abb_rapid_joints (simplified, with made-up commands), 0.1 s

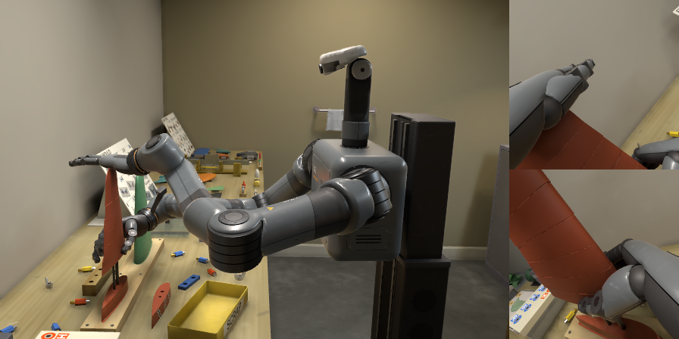R joints 29 37 -30 105 66 -34 56, 630 -6 152, -4 93 -38, 100 6 5, 25, tips 20 28 125, 26 70 124, 6 69 123, -17 94 121. L joints 70 46 -58 108 31 -54 57, 657 -51 292, 44 -24 -87, -74 44 -50, 28, tips 58 -103 74, 33 -143 97, 6 -153 101, -22 -144 97. Torso joints 596. Base. Camera 363 1148 610, -6 -98 -21, -100 6 2
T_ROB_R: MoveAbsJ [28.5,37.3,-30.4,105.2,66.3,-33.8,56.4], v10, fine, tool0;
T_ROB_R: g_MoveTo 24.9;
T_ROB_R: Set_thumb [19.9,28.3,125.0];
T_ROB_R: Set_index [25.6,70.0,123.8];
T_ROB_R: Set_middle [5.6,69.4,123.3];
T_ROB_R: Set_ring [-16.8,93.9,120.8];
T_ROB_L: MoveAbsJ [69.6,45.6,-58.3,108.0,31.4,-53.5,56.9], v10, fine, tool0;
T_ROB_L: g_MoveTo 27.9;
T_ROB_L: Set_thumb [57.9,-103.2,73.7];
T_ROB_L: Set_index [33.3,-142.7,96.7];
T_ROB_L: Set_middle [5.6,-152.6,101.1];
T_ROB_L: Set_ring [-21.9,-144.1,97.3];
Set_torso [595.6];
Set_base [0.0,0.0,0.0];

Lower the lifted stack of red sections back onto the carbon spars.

T_ROB_R: MoveAbsJ [27.8,37.0,-31.0,104.2,67.2,-32.7,54.5], v80, fine, tool0;
T_ROB_R: g_MoveTo 10.3;
T_ROB_R: Set_thumb [23.0,50.1,117.9];
T_ROB_R: Set_index [24.7,59.1,121.2];
T_ROB_R: Set_middle [5.6,58.9,119.5];
T_ROB_R: Set_ring [-17.2,94.1,120.8];
T_ROB_L: MoveAbsJ [67.3,45.2,-59.5,107.5,28.0,-51.2,58.9], v150, fine, tool0;
T_ROB_L: Set_thumb [57.7,-103.3,73.7];
T_ROB_L: Set_index [33.3,-142.8,96.6];
T_ROB_L: Set_ring [-21.5,-143.6,97.6];
Set_torso [594.8];
